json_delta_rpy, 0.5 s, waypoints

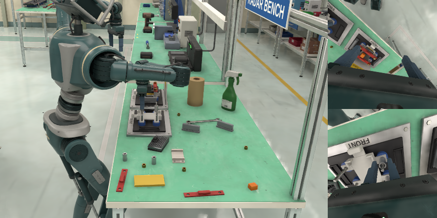R 326 -46 923, 1 0 -100, 53 85 1, 26. L 328 256 1162, 0 0 -100, 0 100 0, 110. Base. Camera -505 -1509 1619, 51 77 -39, 84 -54 3

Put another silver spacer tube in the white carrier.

{"right": {"position": {"x": 0.0, "y": 0.1, "z": 15.5}, "rotation": {"roll": 0.0, "pitch": 0.0, "yaw": -0.1}, "grip": 0.28}, "left": {"position": {"x": 0.0, "y": 0.0, "z": 0.2}}}
